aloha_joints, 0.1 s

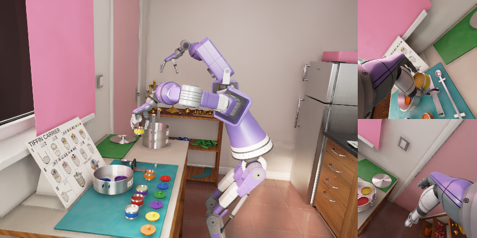R joints 19 124 33 89 115 -77 17, 464 -370 480, 0 0 -100, 100 0 0, 96, tips 15 -12 123, 21 106 124, 4 106 125, -13 107 122. L joints 137 54 -109 116 62 -82 67, 526 246 218, -4 24 -97, -99 -14 0, 30, tips 15 -16 124, 15 -77 125, 6 -45 62, -10 -43 55. Torso joints 443. Base. Camera 197 1581 623, 9 -97 -24, -99 -10 6
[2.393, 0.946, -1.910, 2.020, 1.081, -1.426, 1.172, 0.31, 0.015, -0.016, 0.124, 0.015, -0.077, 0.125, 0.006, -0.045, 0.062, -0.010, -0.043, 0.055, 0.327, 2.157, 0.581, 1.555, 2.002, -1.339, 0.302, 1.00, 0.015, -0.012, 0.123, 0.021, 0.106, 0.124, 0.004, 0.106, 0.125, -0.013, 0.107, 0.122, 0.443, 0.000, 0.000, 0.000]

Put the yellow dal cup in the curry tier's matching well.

[2.395, 0.842, -1.882, 1.951, 1.122, -1.348, 1.067, 0.15, 0.017, -0.038, 0.119, 0.017, -0.055, 0.121, 0.006, -0.045, 0.062, -0.010, -0.043, 0.055, 0.331, 2.158, 0.584, 1.550, 2.005, -1.345, 0.299, 1.00, 0.015, -0.012, 0.123, 0.021, 0.106, 0.124, 0.004, 0.106, 0.125, -0.013, 0.107, 0.122, 0.441, 0.000, 0.000, 0.000]
